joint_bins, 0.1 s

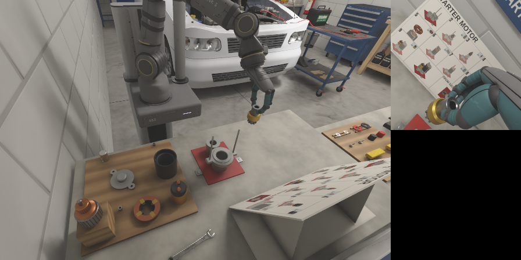R joints -52 5 -16 106 -27 40 49, 451 238 1075, 0 0 -100, 100 7 0, 18, tips 13 24 104, 17 54 105, 3 56 106. Torso joints 562. Base. Camera 799 -112 1379, -68 30 -67, 37 93 4

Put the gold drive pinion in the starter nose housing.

131 123 126 133 128 126 125 11 128 128 128 128 128 128 128 128 128 128 128 128 128
